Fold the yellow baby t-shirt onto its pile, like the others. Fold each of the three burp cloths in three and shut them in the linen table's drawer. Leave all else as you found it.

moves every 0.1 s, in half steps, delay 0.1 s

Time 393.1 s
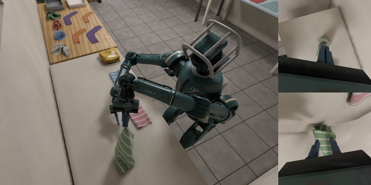C550 R475727376525534409596500527034e488695495 L483674343493587451401499512002e556633343

hold
hold
hold
hold
hold
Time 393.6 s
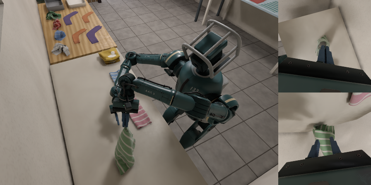C550 R475727376525534409596500527034e488695495 L483674343494587451401499512002e556633343

hold
hold
hold
hold
hold
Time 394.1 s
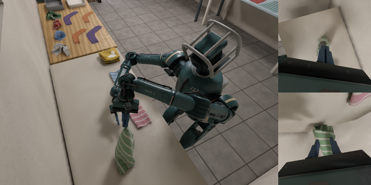C550 R475727376525534409596500527034e488695495 L483674343494587451401499512002e556633343

hold
hold
hold
R507498500500502500500
R516498502498504499500
R520496502498506499500
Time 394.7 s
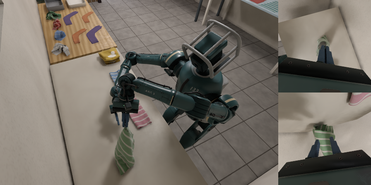C550 R475727376525534409596500526034e488695495 L483674343494587451401499512002e556633343

R522496503497506500500
R522496501496508499500
R523498499496508499500
R522498496496508499500
R522498493496508499500
